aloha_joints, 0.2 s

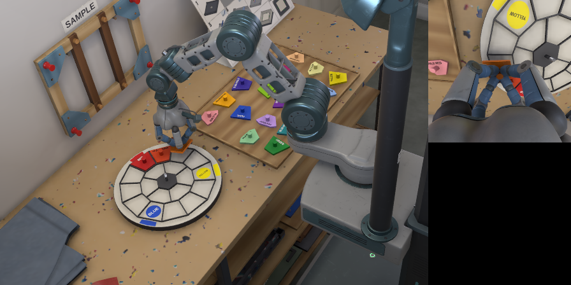R joints -7 -11 29 102 0 49 -30, 604 144 79, 0 0 -100, 66 75 0, 9, tips 0 -14 156, 15 0 155, 0 14 155, -14 0 156. Torso joints 577. Base. Camera -376 1017 1388, 48 -50 -72, -80 -58 -13
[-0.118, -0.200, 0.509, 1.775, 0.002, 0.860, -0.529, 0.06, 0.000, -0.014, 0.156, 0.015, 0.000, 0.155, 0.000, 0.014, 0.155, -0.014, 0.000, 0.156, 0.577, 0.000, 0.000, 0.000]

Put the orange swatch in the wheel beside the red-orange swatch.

[-0.130, -0.200, 0.544, 1.775, 0.001, 0.822, -0.501, 0.00, 0.000, -0.010, 0.153, 0.006, 0.000, 0.151, 0.000, 0.006, 0.151, -0.005, 0.000, 0.151, 0.577, 0.000, 0.000, 0.000]
